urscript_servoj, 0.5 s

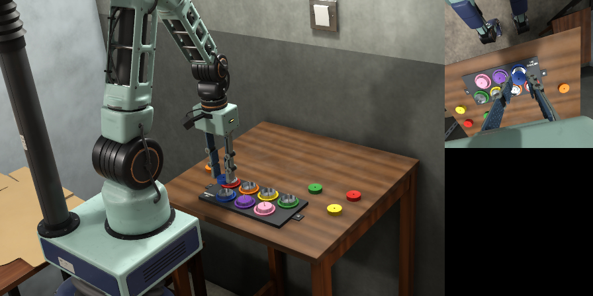R joints 2 12 12 135 -5 33 14, 353 56 87, 0 0 -100, -1 100 0, 35. Torso joints 341. Base. Camera -661 -924 882, 64 61 -46, 65 -76 -11
servoj([0.0272, 0.2149, 0.2121, 2.3524, -0.0799, 0.5831, 0.2408])
rq_move(191)
set_torso([0.341])
set_base([0.000, 0.000, 0.0000])

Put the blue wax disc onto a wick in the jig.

servoj([0.0145, 0.2749, 0.1986, 2.3655, -0.1047, 0.5104, 0.2621])
rq_move(194)
